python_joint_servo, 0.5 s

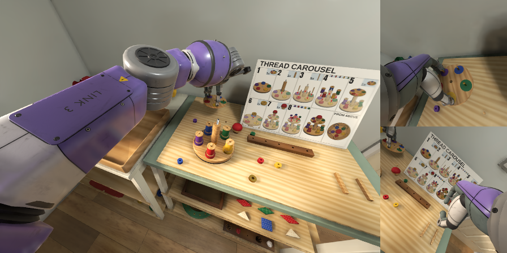R joints 102 71 -43 105 -102 83 -161, 534 -345 231, 0 0 -100, 99 17 0, 12, tips 17 28 106, 18 66 108, 6 43 74, -10 40 66. L joints 128 3 -110 37 72 -73 81, 744 108 110, 1 -1 -100, -75 -66 0, 80, tips 14 0 125, 24 -95 126, 6 -96 125, -10 -43 56. Torso joints 331. Base. Head 20 43. Camera 191 28 436, 69 24 -68, 33 -94 0
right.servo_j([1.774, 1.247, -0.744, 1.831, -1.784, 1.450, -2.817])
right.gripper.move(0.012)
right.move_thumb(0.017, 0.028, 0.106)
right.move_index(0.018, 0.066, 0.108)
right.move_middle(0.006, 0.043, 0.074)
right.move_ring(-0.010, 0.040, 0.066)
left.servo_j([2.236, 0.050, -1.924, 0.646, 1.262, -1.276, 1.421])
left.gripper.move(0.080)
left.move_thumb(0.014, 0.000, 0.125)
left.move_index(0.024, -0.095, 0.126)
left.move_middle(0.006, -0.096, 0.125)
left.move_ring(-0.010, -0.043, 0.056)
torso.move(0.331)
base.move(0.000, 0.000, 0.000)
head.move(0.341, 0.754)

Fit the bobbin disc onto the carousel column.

right.servo_j([1.769, 1.249, -0.746, 1.832, -1.784, 1.445, -2.817])
right.move_thumb(0.017, 0.027, 0.106)
right.move_index(0.017, 0.066, 0.108)
left.servo_j([2.432, 0.084, -1.902, 0.926, 1.350, -1.668, 1.835])
left.gripper.move(0.065)
left.move_thumb(0.015, -0.011, 0.125)
left.move_index(0.023, -0.089, 0.127)
left.move_middle(0.006, -0.090, 0.125)
left.move_ring(-0.010, -0.042, 0.057)
torso.move(0.332)
